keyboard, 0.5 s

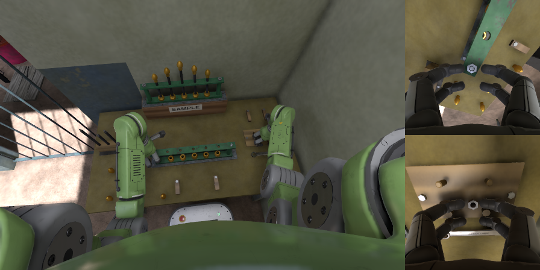R 313 873 380, 0 100 0, 99 0 11, 23, tips 18 -20 131, 18 20 131, -18 20 130, -18 -19 130. L -220 754 268, 0 100 0, 48 0 -88, 26, tips 18 21 131, 18 -21 130, -18 -21 130, -18 21 130. Base. Camera 878, 0 90 43, 100 0 0

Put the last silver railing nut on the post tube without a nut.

R> d1 f1 s1 x12 thumb 0 6 0 index 0 -8 0 middle 0 -7 0 ring 0 7 0 L> a2 f2 w1 e1 x13 thumb 0 -6 0 index 0 8 0 middle 0 8 0 ring 0 -9 0
